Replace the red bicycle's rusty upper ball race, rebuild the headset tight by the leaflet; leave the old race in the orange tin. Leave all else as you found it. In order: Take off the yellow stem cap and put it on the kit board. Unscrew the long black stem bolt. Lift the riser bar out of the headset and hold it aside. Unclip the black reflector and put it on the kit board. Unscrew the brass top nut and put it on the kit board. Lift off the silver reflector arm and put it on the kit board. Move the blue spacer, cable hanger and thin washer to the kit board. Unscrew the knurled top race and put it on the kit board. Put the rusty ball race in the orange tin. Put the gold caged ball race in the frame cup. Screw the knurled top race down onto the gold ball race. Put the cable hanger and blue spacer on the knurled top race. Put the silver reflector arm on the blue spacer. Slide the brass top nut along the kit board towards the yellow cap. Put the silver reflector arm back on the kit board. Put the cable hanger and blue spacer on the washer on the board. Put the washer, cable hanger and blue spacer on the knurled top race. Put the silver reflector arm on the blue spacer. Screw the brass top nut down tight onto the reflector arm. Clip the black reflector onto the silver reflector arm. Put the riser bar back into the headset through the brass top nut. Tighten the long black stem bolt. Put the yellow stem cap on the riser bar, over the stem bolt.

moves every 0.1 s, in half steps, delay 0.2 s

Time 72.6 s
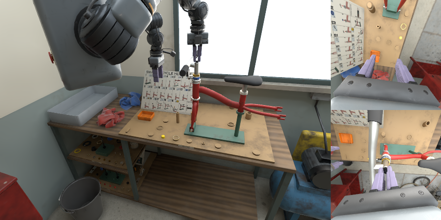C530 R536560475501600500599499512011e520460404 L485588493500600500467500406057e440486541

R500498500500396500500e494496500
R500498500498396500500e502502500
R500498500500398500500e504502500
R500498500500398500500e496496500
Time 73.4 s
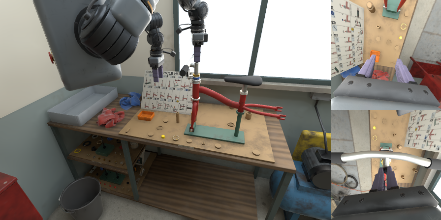C530 R536560475500600500491500600011e517458405 L485588493500600500467500406057e440486541

hold
R500500500500508500500
R500502500500544500500
R500502500500584500500
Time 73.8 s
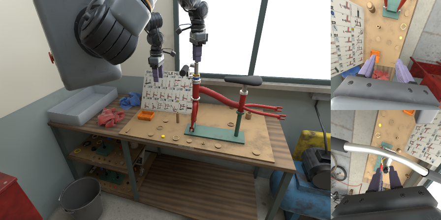C530 R536560475500600500484500599022e517457405 L485588493500600500467500406057e440486541

R500500500500602500500
R500500500500606500500
R500502498500606500500
R500500500500606500500
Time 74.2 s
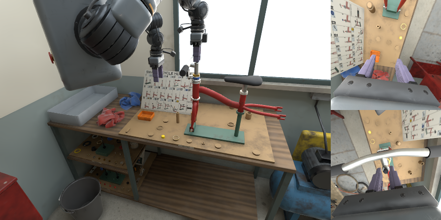C530 R535560475500600500552500585022e522462404 L485588493500600500467500406057e440486541

R500500500500606500500
R500500500500606500500
R500500500500606500500
R500500500500606500500
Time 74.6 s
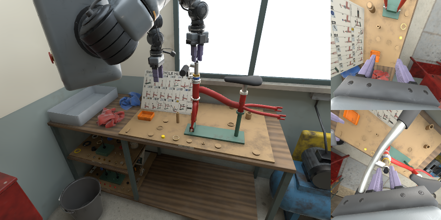C530 R536560475500600500598500521022e527467403 L485588493500600500467500406057e440486541

R500502500500606500500
R500500500500604500500e508510498
R500500500500606500500e502502500
R500500500500606500500e498496500
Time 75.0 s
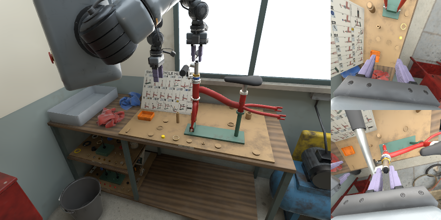C530 R536560475500600500583500445022e531472403 L485588493500600500467500406057e440486541

R500502500500606500500
R500500500500606500500e500500500
R500500500500606500500e498498500
R500500500500604500500e498498500
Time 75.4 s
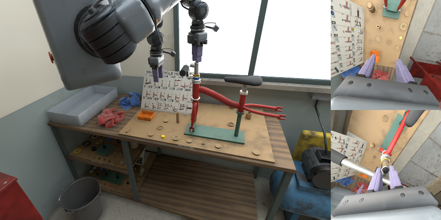C530 R536560475500600500517500402022e531473403 L485588493500600500467500406057e440486541

R500502500500606500500e498498500
R500500500500606500500e500500500
R500500500500606500500e500498500
R500500500500606500500e500500500
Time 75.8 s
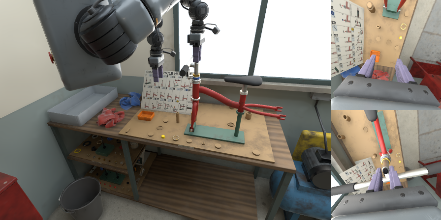C530 R536560475500600500441500419022e531472403 L485588493500600500467500406057e440486541

R500500500500606500500e500500500
R500500500500606500500e498498500
R500500500500606500500e500500500
R500500500500598500500e504506500
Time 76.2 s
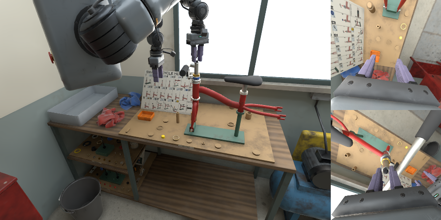C530 R536560475500600500401500486022e531472403 L485588493500600500467500406057e440486541

R500500500500562500500
hold
hold
R500500500500500500478
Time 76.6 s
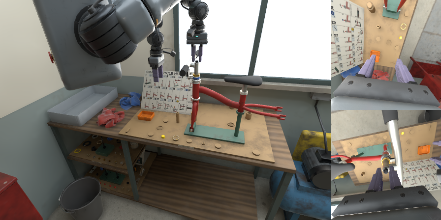C530 R536560475500600500406500533022e531473403 L485588493500600500467500406057e440486541

hold
hold
hold
hold
hold
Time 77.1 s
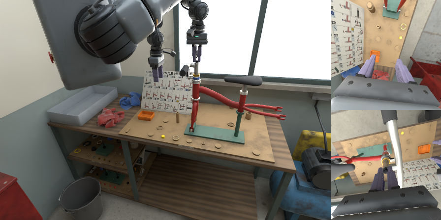C530 R536560475500600500406500533011e531473403 L485588493500600500467500406057e440486541

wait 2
R500500500500484500500
R500500500500464500500e492486500
R500500500500434500500
R500500500500408500500
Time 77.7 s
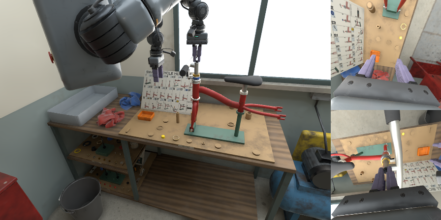C530 R536560475500600500402500521011e531472403 L485588493500600500467500406057e440486541

R500500500500396500500e480474501
R500500500500394500500
R498500500500394500500
R498500500500394500500e476472505
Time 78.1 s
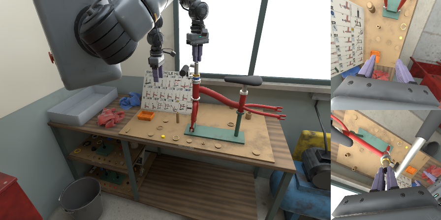C530 R536560475500600500414500448011e527467403 L485588493500600500467500406057e440486541

R498500500500392500500
R498500500500392500500
R498500500500392500500e484486503
R498500500500394500500e488490501
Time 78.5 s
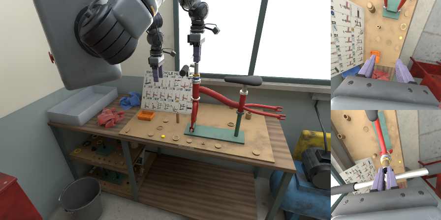C530 R536560475500600500479500402011e522461404 L485588493500600500467500406057e440486541

R498500500500394500500e494494502
R498500500500394498500e500498500
R498500500500394498500e502502500
R498500500500394500500e500500500
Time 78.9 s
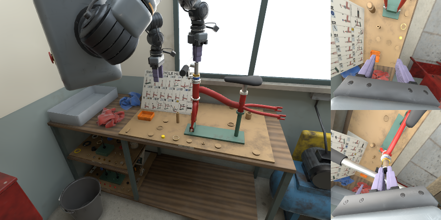C530 R536560475500600500556500417011e520460404 L485588493500600500467500406057e440486541

R498498498498392500500e498498500
R498498498498392500500e500500500
R498498498498394500500e500502500
R498498498498394500500e498498500
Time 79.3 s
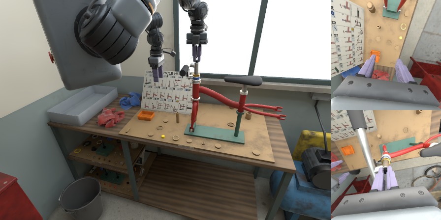C530 R536560475501600500599499484011e520460404 L485588493500600500467500406057e440486541

R500498498498394500500e498498500
R500498498498394500500e500498500
R500498498498392500500e500500500
R500498498498394500500e498498500
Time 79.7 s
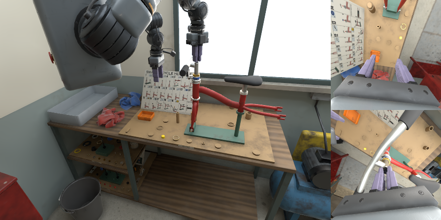C530 R536560475501600500580499561011e520460404 L485588493500600500467500406057e440486541

R500498500498394500500e496496500
R500496500498394500500
R500496500498392500500
R500496500500400500500
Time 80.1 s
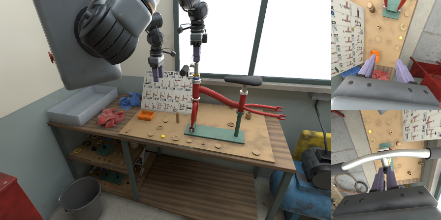C530 R535560475500600500511500599011e519459404 L485588493500600500467500406057e440486541

R500496500500438500500
hold
R502500500500498500500
hold
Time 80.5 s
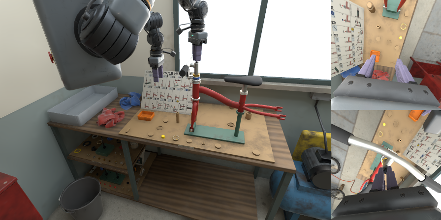C530 R535559475500600500464500593011e515456405 L485588493500600500467500406057e440486541

hold
hold
R500500500500500500515
hold
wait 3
